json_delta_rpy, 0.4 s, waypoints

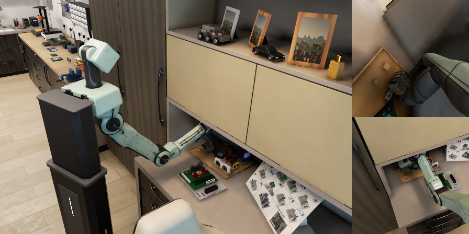R 793 -152 75, 43 -26 -86, 52 86 0, 47, tips 20 11 149, 19 102 150, 7 52 89, -13 48 80. Base. Camera -702 -895 1148, 73 49 -47, 56 -83 1

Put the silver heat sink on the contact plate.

{"arm": {"position": {"x": 0.5, "y": 0.9, "z": -29.0}, "rotation": {"roll": 0.0, "pitch": 0.0, "yaw": -0.5}, "thumb": {"thumb_x": 0.1, "thumb_y": 0.1, "thumb_z": 0.0}, "index": {"index_x": 0.0, "index_y": 0.1, "index_z": 0.0}, "middle": {"middle_x": 0.0, "middle_y": 0.0, "middle_z": 0.1}, "ring": {"ring_x": 0.0, "ring_y": 0.0, "ring_z": 0.5}}}
